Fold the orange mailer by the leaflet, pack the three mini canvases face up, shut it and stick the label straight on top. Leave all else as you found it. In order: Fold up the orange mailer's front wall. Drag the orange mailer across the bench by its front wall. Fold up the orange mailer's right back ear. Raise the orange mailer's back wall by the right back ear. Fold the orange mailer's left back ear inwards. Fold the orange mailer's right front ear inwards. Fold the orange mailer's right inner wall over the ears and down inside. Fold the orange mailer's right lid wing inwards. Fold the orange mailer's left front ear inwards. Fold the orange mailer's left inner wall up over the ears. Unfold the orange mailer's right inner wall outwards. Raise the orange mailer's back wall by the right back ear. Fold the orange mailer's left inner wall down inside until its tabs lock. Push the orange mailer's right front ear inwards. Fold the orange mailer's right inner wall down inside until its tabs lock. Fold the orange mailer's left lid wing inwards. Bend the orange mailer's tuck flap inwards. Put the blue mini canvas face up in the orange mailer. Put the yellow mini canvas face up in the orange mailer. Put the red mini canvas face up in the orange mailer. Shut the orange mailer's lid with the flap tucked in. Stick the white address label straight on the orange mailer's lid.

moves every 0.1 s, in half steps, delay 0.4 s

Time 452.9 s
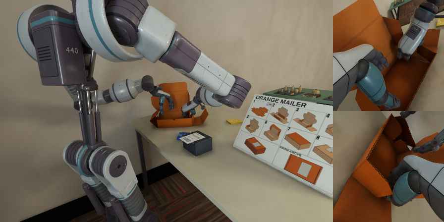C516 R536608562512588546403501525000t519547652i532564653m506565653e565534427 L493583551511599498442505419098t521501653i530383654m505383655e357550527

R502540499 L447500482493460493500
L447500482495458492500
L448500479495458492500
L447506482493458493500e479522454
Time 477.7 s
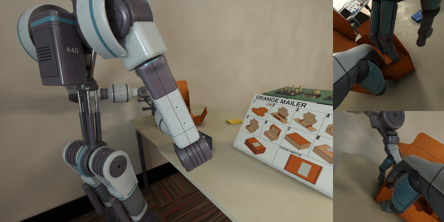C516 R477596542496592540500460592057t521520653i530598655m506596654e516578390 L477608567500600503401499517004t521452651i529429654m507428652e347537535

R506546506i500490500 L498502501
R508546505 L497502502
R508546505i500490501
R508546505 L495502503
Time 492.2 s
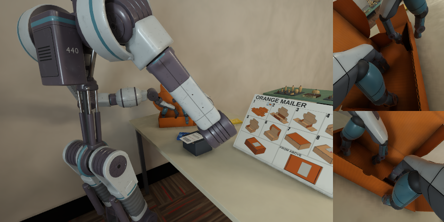C516 R528605540501600500508500600033t522532653i530586655m506586655e542564402 L498609563500600502406501466076t520491653i529394654m506396654e362549529

R502500503
R501486502
R501470502
R503452501
R506444501
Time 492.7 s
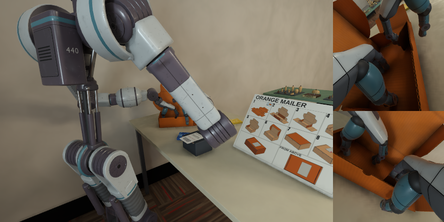C516 R528605540501600500508500600053t521522653i530595655m506594655e542563402 L498609563500600502406501466076t520491653i529394654m506396654e362549529

R511440502i500499500
R518442502500496500500
R531448504503482501500
R545458506506466501500
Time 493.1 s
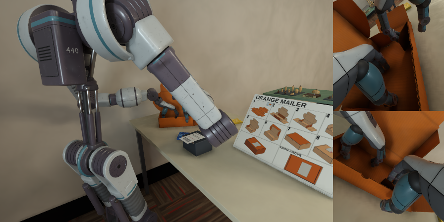C516 R528599540501600500508500600052t521522653i530595655m506594655e543562402 L498609563500600502406501466076t520491653i529394654m506396654e362549529

R557472506507452503500 Lt501497500
R565482508509444503500
R570488509509440503500
R571492511509440506500
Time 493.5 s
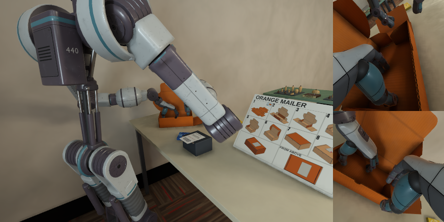C516 R531586540501600502503498600052t522522653i530594655m506594655e549558404 L498609563500600502406501466076t520491653i529394654m506396654e362549529

R572494515510440508500
R571498518508440509500
R571498521507440507500
R570500523505440508500
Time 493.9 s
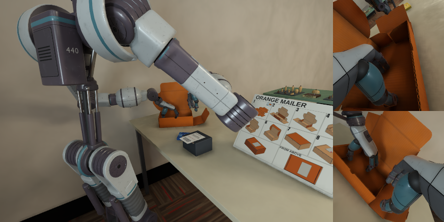C516 R543581541499600508466493594052t522522653i530594655m506594655e561547403 L498609563500600503406501466076t520491653i529394654m506396654e362549529

R571502525504440509500
R567504526504440509500
R559506524501444509500
R546506520500446507500
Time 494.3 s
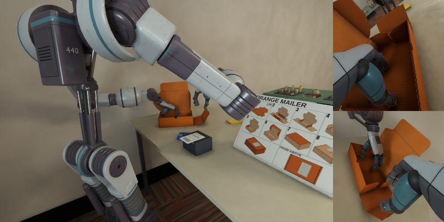C516 R557579543490599512430485570052t522522653i530594655m506594655e566539412 L498609563500600503406501466076t520491653i529394654m506396654e362549529

R533506517499454506500
R522504515498462504500
R517506511497468502500
R515506509497470502500
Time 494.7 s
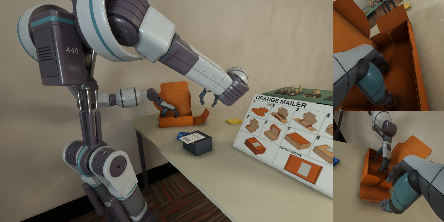C516 R570578547478597510409476535052t521522653i530594655m506594655e564530436 L498609563500600503406501466076t520491653i529394654m506396654e362549529

R509506506496480501500
hold
hold
hold
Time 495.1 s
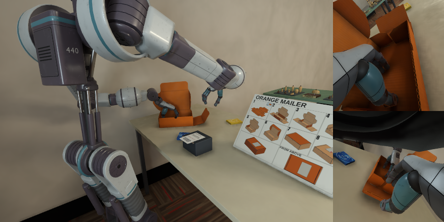C516 R574578549471596504405471508052t522522653i530594655m506594655e559517458 L498609563500600503406501466076t520491653i529394654m506396654e362549529

R504506499498516497500t500499500i500502500m500502500
R502508496495532496500t500495500i500505500m500505500
R501512487494542494500t500492500i500509500m500508500
R502510484494546494500t500490500i500510500m500509500
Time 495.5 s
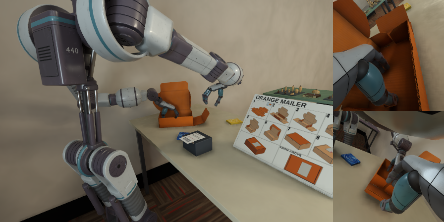C516 R575578549471596500404471500052t522522653i530594655m506594655e556510467 L498609563500600502406501466076t521491653i529394654m506396654e362549529

R502512482495550496500
R503512483495552496500i500503500e526548390
R505514485493552497500
R508514487492552498500
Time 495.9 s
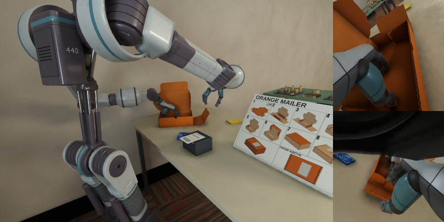C516 R575579548475597502405475518061t521518653i530599655m506599655e561520453 L498609563500600502406501466076t521491653i529394654m506396654e362549529

R512518490493552500500
R514518493493552500500
R512522497492552498500
R509524499490552499500
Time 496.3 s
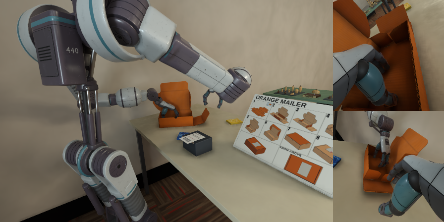C516 R576580544481598505416481551074t521511653i530605655m506605655e567530431 L498609563500600502406501466076t521491653i529394654m506396654e362549529

R507526500491552501500
R505526504492552503500
R503528505492552503500
R502528506491552504500
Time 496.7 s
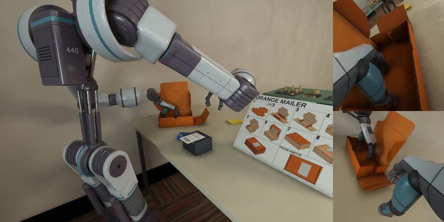C516 R578583542485599505440487579074t521511653i530605655m506605655e568535417 L498609563500600502406501466076t520491653i529394654m506396654e362549529

R501528504491550504500
R499526506491550504500
R500526507492548505500
R500528507493540504500e491512489
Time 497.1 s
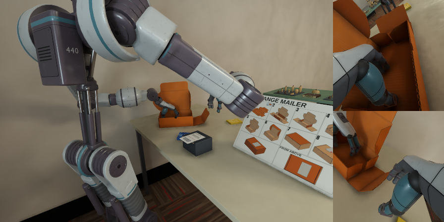C516 R579587541485599503473492596074t521511653i530605655m506605655e568538408 L498609563500600502406501466076t520491653i529394654m506396654e362549529

R500528507497528502500
R499526506498514501500
R498526504
R499526506
